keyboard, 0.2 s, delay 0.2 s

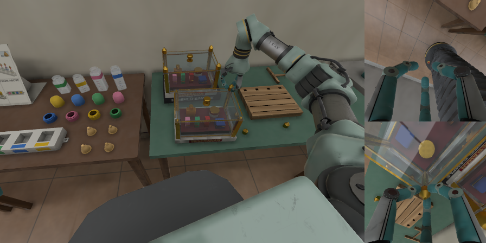R 221 463 565, 0 100 0, -21 0 98, 22, tips 0 -19 145, 16 5 144, -16 14 146. L -418 364 66, 0 100 0, 46 0 89, 34, tips 0 25 146, 21 -13 147, -22 -13 147. Base. Camera 636, 0 79 62, 100 0 0

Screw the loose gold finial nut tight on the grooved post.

R> f1 z7 thumb 0 -2 0 index 3 3 1 middle -2 0 0
